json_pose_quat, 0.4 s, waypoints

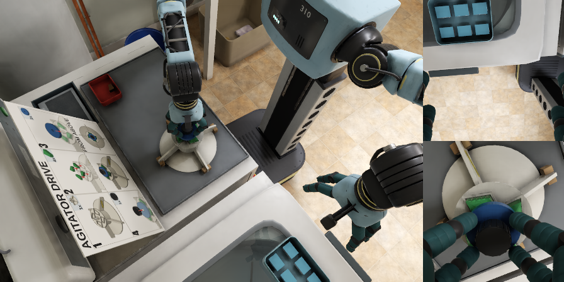R 477 64 136, 0 0 -100, -93 37 0, 28, tips 19 -22 131, 19 22 131, -19 23 131, -19 -22 131. L 350 450 300, 0 0 -100, 0 -100 0, 112, tips 19 66 131, 19 -66 131, -19 -66 131, -19 66 131. Base. Camera 648 421 882, -25 -35 -90, -86 51 4
{"right": {"position": [0.477, 0.064, 0.136], "rotation": [0.001, -0.559, 0.829, 0.001], "gripper": 0.028, "thumb": [0.019, -0.022, 0.131], "index": [0.019, 0.022, 0.131], "middle": [-0.019, 0.023, 0.131], "ring": [-0.019, -0.022, 0.131]}, "left": {"position": [0.350, 0.450, 0.300], "rotation": [0.001, 1.000, 0.000, -0.001], "gripper": 0.112, "thumb": [0.019, 0.066, 0.131], "index": [0.019, -0.066, 0.131], "middle": [-0.019, -0.066, 0.131], "ring": [-0.019, 0.066, 0.131]}, "base": [0.000, 0.000, 0.000]}

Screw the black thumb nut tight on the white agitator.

{"right": {"position": [0.477, 0.065, 0.136], "rotation": [0.002, -0.901, 0.435, 0.001], "gripper": 0.016, "thumb": [0.019, -0.015, 0.131], "index": [0.019, 0.016, 0.131], "middle": [-0.019, 0.016, 0.131], "ring": [-0.019, -0.015, 0.131]}, "left": {"position": [0.349, 0.451, 0.300], "rotation": [0.000, 1.000, 0.000, -0.001]}}
